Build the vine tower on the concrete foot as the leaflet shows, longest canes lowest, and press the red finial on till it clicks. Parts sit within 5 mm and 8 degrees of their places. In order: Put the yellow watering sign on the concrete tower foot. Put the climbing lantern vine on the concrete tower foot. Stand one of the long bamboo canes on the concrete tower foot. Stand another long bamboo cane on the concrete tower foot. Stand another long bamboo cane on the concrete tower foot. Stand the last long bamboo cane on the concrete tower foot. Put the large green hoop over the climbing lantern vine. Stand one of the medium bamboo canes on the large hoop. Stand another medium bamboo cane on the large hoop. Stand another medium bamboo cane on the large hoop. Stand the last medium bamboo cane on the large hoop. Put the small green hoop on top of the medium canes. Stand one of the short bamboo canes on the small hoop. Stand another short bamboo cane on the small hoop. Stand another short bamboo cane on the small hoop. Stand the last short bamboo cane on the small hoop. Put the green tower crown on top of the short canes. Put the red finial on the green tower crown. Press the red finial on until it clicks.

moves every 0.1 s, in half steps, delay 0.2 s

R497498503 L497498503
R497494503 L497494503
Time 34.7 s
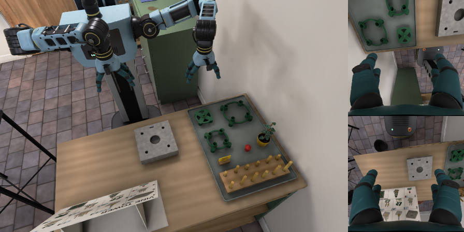C554 R434650400500600500598500518112t519434631i519566631m481566631r481434631e360608414 L521667424500600500402500483112t519566631i519434631m481434631r481566631e525625499

R497482503e502484499 L497482503e499482498
R498464501e502466499 L499464502e499464498
R498446501e504450501 L499446502e499448498
R496436501e505446503 L497434503e499440496
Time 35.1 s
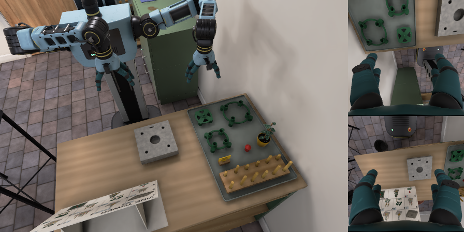C554 R434648400500600500598500518112t519434631i519566631m481566631r481434631e360607414 L521666424500600500402500483112t519566631i519434631m481434631r481566631e525624499

R497438503e505448503 L497436503e499444498
R497444503e502450501 L497442503e499446498
R497448503e502450499 L499448502e499450498
R496450501e502450499 L498450501e499448498
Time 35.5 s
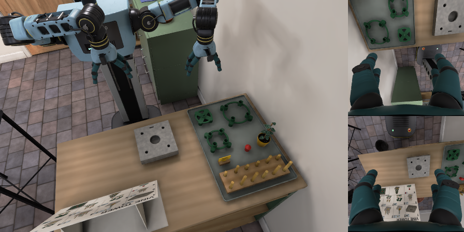C554 R434638400500600500598500518112t519434631i519566631m481566631r481434631e360598414 L521655424500600500402500483112t519566631i519434631m481434631r481566631e525615499

R496450501e502450499 L498450501e499450498
R496458501e501454498 L497458503e502454499
R497472503e501464498 L497472503e502468499
hold
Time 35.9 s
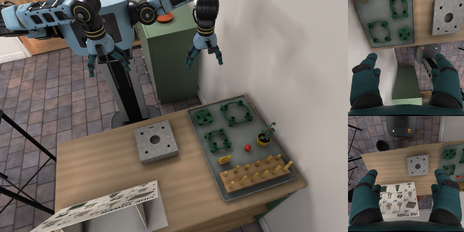C554 R434629400500600500598500518112t519434631i519566631m481566631r481434631e360589414 L522646423500600500402500483112t519566631i519434631m481434631r481566631e525606499

hold
hold
hold
L497496503
hold
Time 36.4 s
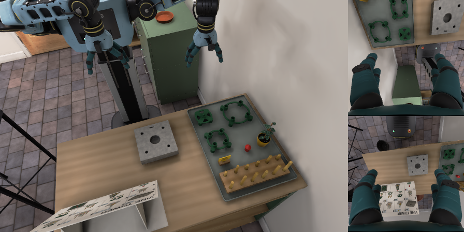C554 R434627400500600500598500518112t519434631i519566631m481566631r481434631e360585414 L522644423500600500402500483112t519566631i519434631m481434631r481566631e525602499

L496498501498500501500
L490504494495500504500
L481512485491500511500e503508497
L467520472485500519500e503510497
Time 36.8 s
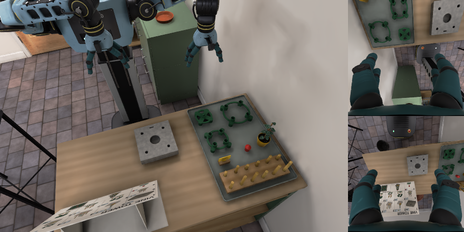C554 R434627400500600500598500518112t519434631i519566631m481566631r481434631e360585414 L521644423500600500402500483112t519566631i519434631m481434631r481566631e525602499

L455526459478498527500e505516496
L441530446472496535500e508526498
L427530433465492545500e510536497
L415526420459488555500e510542493
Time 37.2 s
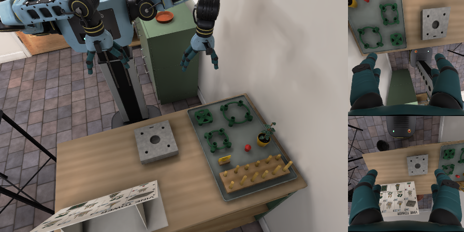C554 R434627400500600500598500518112t519434631i519566631m481566631r481434631e360585414 L516648417488599491402487483112t519566631i519434631m481434631r481566631e526604499

L406516410455482562500e511550495
L401504401453476569500e511554487
L404490394453466578500
L413478390453458584500
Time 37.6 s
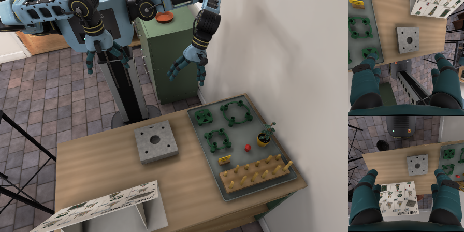C554 R434627400500600500598500518112t519434631i519566631m481566631r481434631e360585414 L501652403460586468414453483112t519566631i519434631m481434631r481566631e527610498

L431470388457448589500
L454466388461438592500
L480474393471426595500
L507494400482418597500e496570472
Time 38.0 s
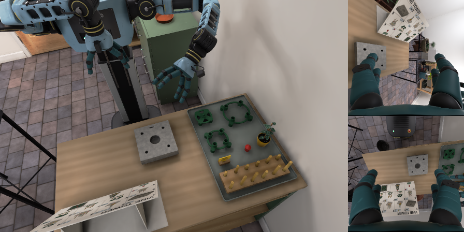C554 R434627400500600500598500518112t519434631i519566631m481566631r481434631e360584414 L486648383439547437452414483112t519566631i519434631m481434631r481566631e529621495

L529518413491412594500
L552526427497406584500
L575506443494402568500
L595480463491400550500
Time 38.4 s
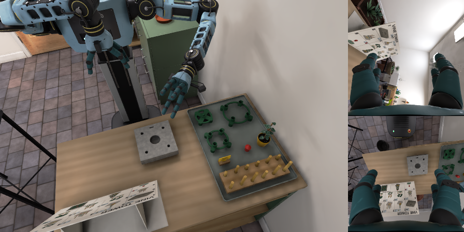C554 R434627400500600500598500518112t519434631i519566631m481566631r481434631e360585414 L488647366461509408514402484112t519566631i519434631m481434631r481566631e528632491

L606470487494400539500
L606484514504400536500
L621498532510396557500
L663512541502382612500
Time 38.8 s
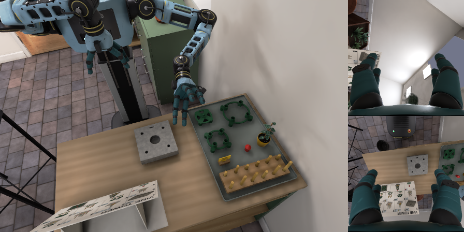C554 R434627400500600500598500518112t519434631i519566631m481566631r481434631e360585414 L506644359516501401547412506112t519566631i519434631m481434631r481566631e526642485

L686532549483368669500e465546419
L659560557470358702500e460536409
L587590552473364699500e459520406
L513612530488384672500e457512406
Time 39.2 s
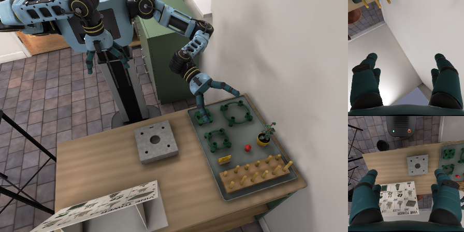C554 R434627400500600500598500518112t519434631i519566631m481566631r481434631e360585414 L536648366564534431576460551112t519566631i519434631m481434631r481566631e522650476

L458618506502408641500e457506412
L429606491513426613500e458498418
L416586488518438595500e459494428
L412566490523448581500e464488438
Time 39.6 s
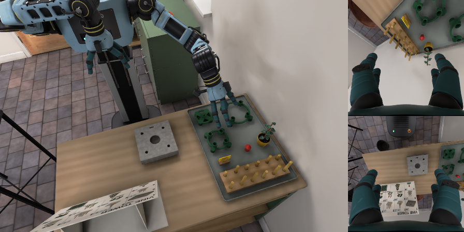C554 R434627400500600500598500518112t519434631i519566631m481566631r481434631e360585414 L539668371536587465528526592112t519566631i519434631m481434631r481566631e515653461

L413548493524456570500e466486445
L420534498523464558500e470486454
L429520499521470546500e473486462
L442512500518478534500e479488471
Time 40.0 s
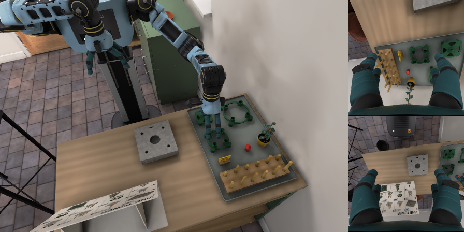C554 R434627400500600500598500518112t519434631i519566631m481566631r481434631e360585414 L524681369498599484487516598112t519566631i519434631m481434631r481566631e509652450

L456506500513484525500
L473504501509492516500
L486500502
hold
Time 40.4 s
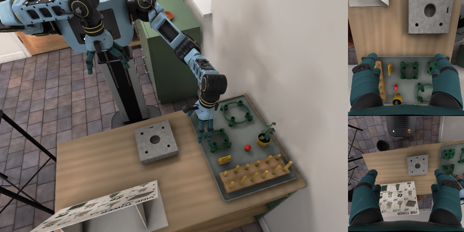C554 R434627400500600500598500518112t519434631i519566631m481566631r481434631e360585414 L514683369479597492472501596112t519566631i519434631m481434631r481566631e505650445

hold
hold
L497498503
B502503500
B508513500
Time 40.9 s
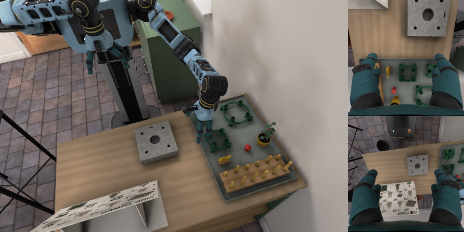C554 R434627400500600500598500518112t519434631i519566631m481566631r481434631e360585414 L513683369477597493471500596112t519566631i519434631m481434631r481566631e505649444

B517526499
B525538499
B531545499
B533548499
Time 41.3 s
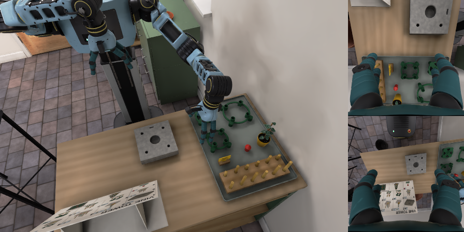C554 R440626397501600500598499518112t519434631i519566631m481566631r481434631e365585412 L519682366477597493471500596112t519566631i519434631m481434631r481566631e510649442

B531546498
R491496507 B525539498
B518527499
B509514500
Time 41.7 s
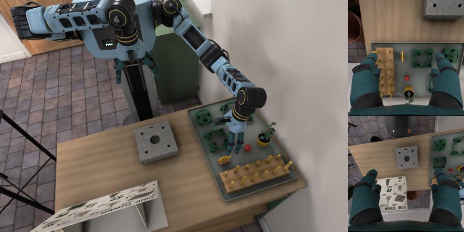C554 R464627386499600501599501517112t519434631i519566631m481566631r481434631e386585402 L542684355476597494472499596112t519566631i519434631m481434631r481566631e531649432

hold
hold
hold
hold
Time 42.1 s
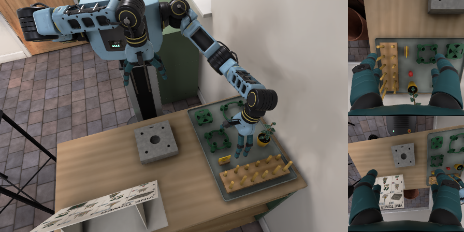C554 R468627385500600500599500517112t519434631i519566631m481566631r481434631e393585399 L547683353477597494472500596112t519566631i519434631m481434631r481566631e539650429

hold
R477500492 L501518502t500490500i500510500m500510500r500490500
R444498487 L495532504t500488500i500512500m500512500r500488500
R411496479 L493546504t500489500i500511500m500511500r500489500
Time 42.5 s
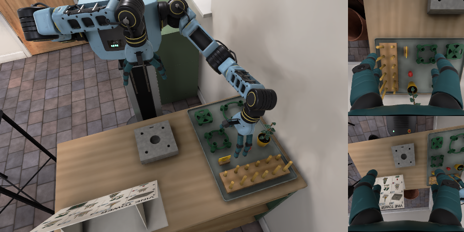C554 R468627384500600500599500517112t519434631i519566631m481566631r481434631e394585399 L547684353477597494472499596112t519566631i519434631m481434631r481566631e539649428

R397498475e414502489 L493552504t500489500i500511500m500511500r500489500
R392498470e409504493 L497556503t500489500i500511500m500511500r500489500
R394498470e410508498 L499556504t500489500i500511500m500511500r500489500
R392498470e411512500 L499554504t500489500i500511500m500511500r500489500
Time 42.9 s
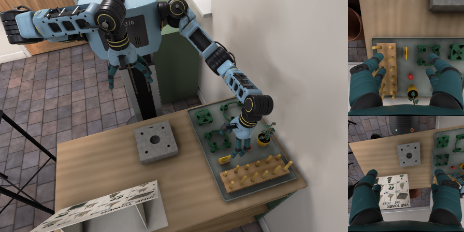C554 R454627380501600500599499517112t519434631i519566631m481566631r481434631e382585397 L546692354477597494472499596086t519550631i519448631m481448631r481552631e538652429

R390500471e412516506 L497550505t500489500i500511500m500511500r500489500
R387498469e415518509 L497546503t500489500i500511500m500511500r500489500
R387500469e418520513 L497542503t500488500i500511500m500511500r500489500
R389498469e423522515 L497538503t500488500i500512500m500512500r500488500
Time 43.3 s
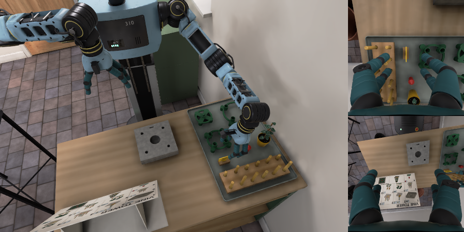C554 R436627375501600500599499517112t519434631i519566631m481566631r481434631e366587397 L546701354477597494472499596060t519537631i519461632m481461632r481539632e537655431

R390500471e426522519 L497536503t500492500i500512500m500512500r500488500
R390498471e431524521 L499534502t500494499i500506499m500506499r500494499
R390498471e436524524 L499532504i500506499m500506499r500494499
R390498471e441524525 L499528504498498501500t500496499i500505499m500505499r500495499
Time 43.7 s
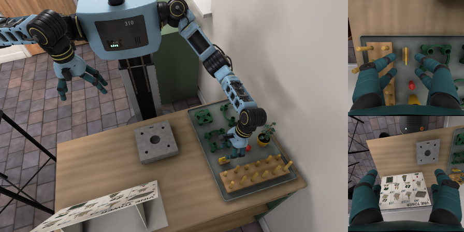C554 R417627369501600500599499517112t519434631i519566631m481566631r481434631e351590400 L546708354477597494472499596034t519524632i519474632m481474632r481526632e536657431

R394500470e447524525 L497526505t500494499i500509498m500509498r500491498
R406500475 L499524502t500499500i500502500m500502500r500498500
R424500480 L499522502t500496499i500506498m500506498r500494498
R453498488 L499520502t500503501i500498501m500498501r500502501
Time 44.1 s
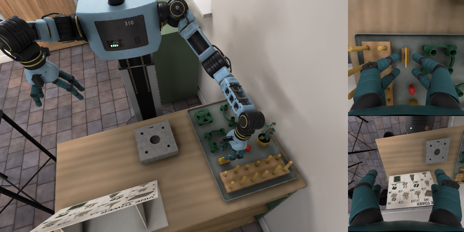C554 R399627364501600500598499517112t519434631i519566631m481566631r481434631e339595405 L546714354476597493471500596022t519519630i519480630m481480630r481519630e535658431

L499518502
Lt500503501
L501506504
hold
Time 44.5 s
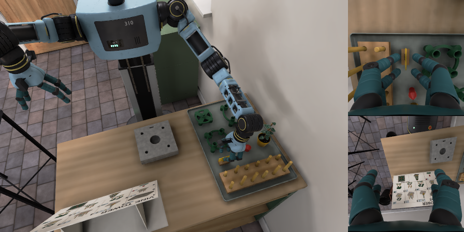C554 R391626361500600500599500517112t519434631i519566631m481566631r481434631e335597407 L546718354476597493471500596024t519521631i519480631m481480631r481520631e534659431

R499500502
L499498502
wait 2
R499498504 L499496502
L497496505
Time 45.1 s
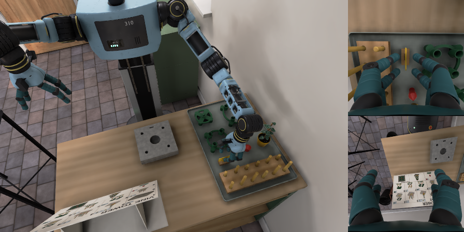C554 R391627361500600500599500517112t519434631i519566631m481566631r481434631e335597407 L546718354476597493471500596025t519521631i519479631m481479631r481520631e534659431

hold
hold
hold
hold
L496512501
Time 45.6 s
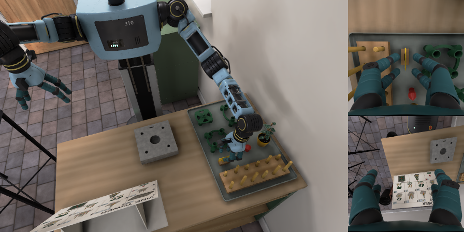C554 R391626362500600500599500517112t519434631i519566631m481566631r481434631e335597407 L546718354476597493471500596025t519521631i519479631m481479631r481520631e534659431

L492526500500498500500
L490536501
L490536501
L494524502
hold
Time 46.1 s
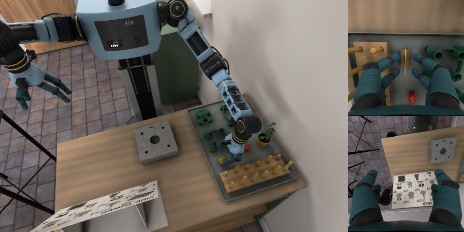C554 R391626362500600500599500517112t519434631i519566631m481566631r481434631e335597407 L545722354476597493470500596025t519521631i519479631m481479631r481521631e533660430

hold
Lt500495500i500505500m500505500r500495500
hold
Lt500495500i500505500m500505500r500495500
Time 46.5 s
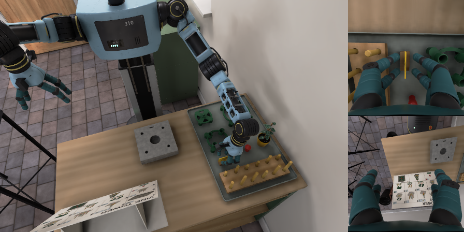C554 R391626362500600500599500517112t519434631i519566631m481566631r481434631e335597407 L544725354476597493470500595025t519521631i519479631m481479631r481521631e532660430

Lt500495500i500505500m500505500r500495500
Lt500495500i500505500m500505500r500495500
Lt500495500i500505500m500505500r500495500
Lt500495500i500505500m500505500r500495500
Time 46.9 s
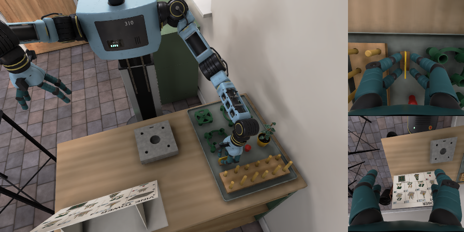C554 R391626362500600500599500517112t519434631i519566631m481566631r481434631e335597407 L544725354476597493470500595014t519515631i519485631m481485631r481515631e532660430

Lt500495500i500505500m500505500r500495500
Lt500495500i500505500m500505500r500495500
Lt500495500i500505500m500503500r500495500
Lt500498499i500503499m500503499r500498499
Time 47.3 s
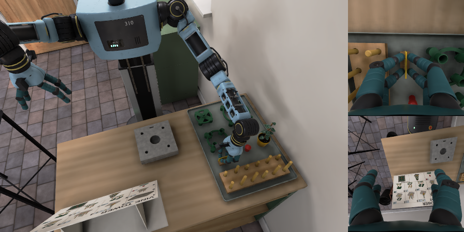C554 R391626362500600500599500517112t519434631i519566631m481566631r481434631e335597407 L544725354476597493470500595003t519509631i519490631m481490631r481510631e532660430

Lt500495497i500508496m500508496r500494497
Lt500493495i500513493m500513493r500489494
Lt500492496i500513493m500513493r500488494
Li500512494
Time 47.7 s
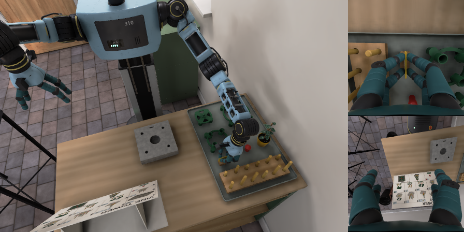C554 R391626362500600500599500517112t519434631i519566631m481566631r481434631e335597407 L544725354476597493470500595000t519507631i519492631m481491631r481507631e532660430

Lm500512495
hold
Lr500489495
hold
hold
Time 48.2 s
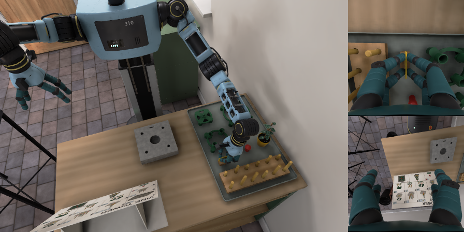C554 R391626362500600500599500517112t519434631i519566631m481566631r481434631e335597407 L544725354476597493470500595000t519507631i519493631m481492631r481507631e532660430

L497478503
L497458503
L493438506
L484432511
L455436525
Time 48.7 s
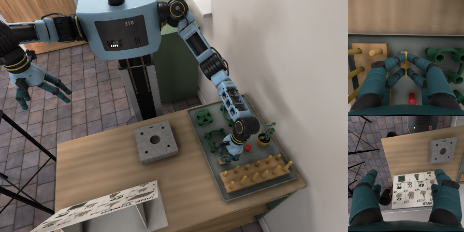C554 R391626362500600500599500517112t519434631i519566631m481566631r481434631e335597407 L544721354477597493470500595000t519507631i519493631m481492631r481507631e533660430

L425446542
L395462556
L381474563
L375486566
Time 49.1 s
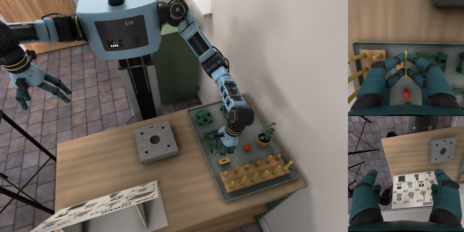C554 R391626362500600500599500517112t519434631i519566631m481566631r481434631e335597407 L536710358477597492470501595000t519507631i519493631m481492631r481507631e535664437

L373490567502502501500
L373494567
L373494565e480530531
L373494565e491518526
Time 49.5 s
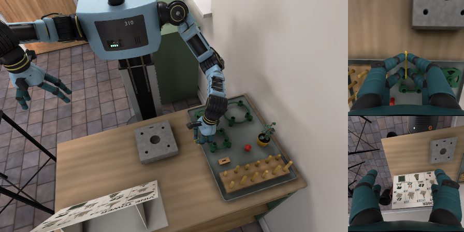C554 R391626362500600500599500517112t519434631i519566631m481566631r481434631e335597407 L515707369478597492470501596000t519507631i519493631m481492631r481507631e534672447

L373492567e489516520
L373492567e491512511
L373494567e486512502
L373496567e475516499
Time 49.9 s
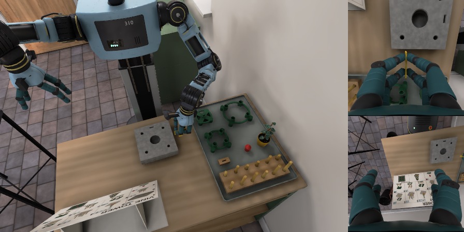C554 R391626362500600500599500517112t519434631i519566631m481566631r481434631e335597407 L493706380478597492471501596000t519507631i519493631m481492631r481507631e532676452

L373500567
L379512563
L392524558
L422538541
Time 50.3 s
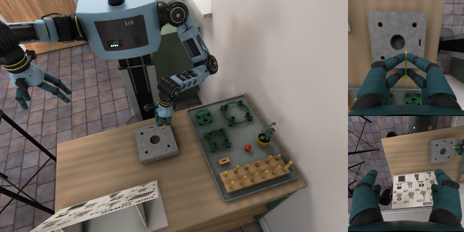C554 R391626362500600500599500517112t519434631i519566631m481566631r481434631e335597407 L471706391478597493471500596000t519507631i519493631m481492631r481507631e528679453

L455542525
L482532511
L497516505
hold
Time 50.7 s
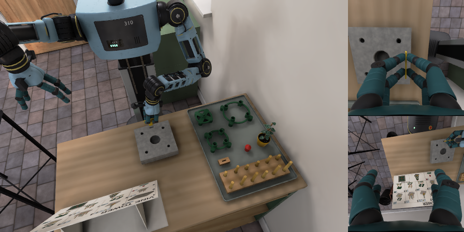C554 R390626362500600500599500517112t519434631i519566631m481566631r481434631e335597407 L458712398478597493471500596000t519507631i519493631m481492631r481507631e521683454

hold
hold
hold
hold
hold
